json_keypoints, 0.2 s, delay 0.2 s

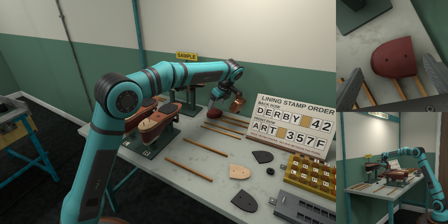R 806 -376 80, 17 30 -94, 86 -51 -1, 87. Camera -123 -499 611, 78 34 -52, 36 -93 -7
{"arm": {"points": [785.9, -411.9, 193.1, 760.6, -349.1, 80.6, 852.2, -403.7, 80.0]}}

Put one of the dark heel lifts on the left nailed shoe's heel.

{"arm": {"points": [793.6, -401.1, 158.4, 769.6, -338.6, 45.4, 860.8, -393.9, 45.8]}}
